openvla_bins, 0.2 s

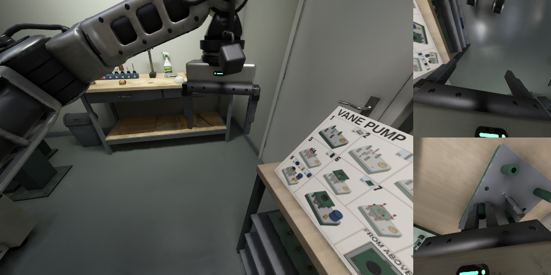R 719 242 317, 0 83 56, 61 -44 65, 15. L 24 -27 313, 0 83 56, -98 -10 14, 110. Base. Head 10 34. Camera 441, 0 -83 -56

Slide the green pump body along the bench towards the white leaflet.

122 133 121 128 124 125 1 128 128 128 128 128 128 255 128 128 128 128 128
